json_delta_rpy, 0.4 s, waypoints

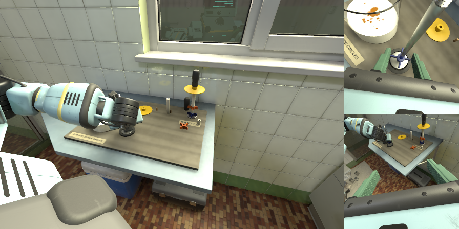R 434 -57 288, 22 89 -39, 98 -22 5, 110. L 442 512 56, 29 65 -71, 91 -41 0, 48. Base. Camera 214 58 432, 62 54 -58, 66 -75 0

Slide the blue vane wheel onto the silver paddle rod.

{"right": {"position": {"x": 0.0, "y": 0.0, "z": 0.1}}, "left": {"position": {"x": 0.1, "y": 0.1, "z": -8.9}, "rotation": {"roll": -0.2, "pitch": 0.0, "yaw": 0.0}, "grip": 0.42}, "base": {"forward": -0.1, "left": 0.2, "turn_left": 0.0}}
